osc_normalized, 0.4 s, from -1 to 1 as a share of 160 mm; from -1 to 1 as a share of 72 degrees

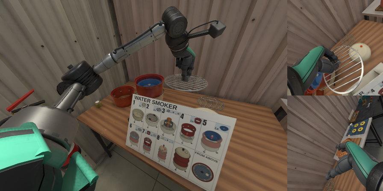R 469 -398 480, 86 48 -16, 46 -87 -18, 96, tips 15 -12 123, 21 106 124, 4 106 125, -13 107 122, -28 104 102. L 570 143 339, 0 0 -100, -99 11 0, 0, tips 15 -41 124, 23 -54 125, 5 -54 124, -10 -42 56, -22 -42 51. Base. Head 35 26. Camera 156 53 524, 64 52 -56, 57 -82 -10

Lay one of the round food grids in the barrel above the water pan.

[0.000, 0.000, 0.000, 0.000, 0.000, 0.000, -1.00, 0.000, 0.000, 0.000, 0.000, 0.000, 0.000, 0.000, 0.000, 0.000, 0.000, 0.000, 0.000, 0.000, 0.000, 0.000, 0.199, 0.522, -0.073, 0.003, -0.004, 0.009, 1.00, 0.000, 0.000, 0.000, 0.000, 0.000, 0.000, 0.000, 0.000, 0.000, 0.000, 0.000, 0.000, 0.000, 0.000, 0.000, 0.000, 0.000, 0.000, 0.000, 0.000]
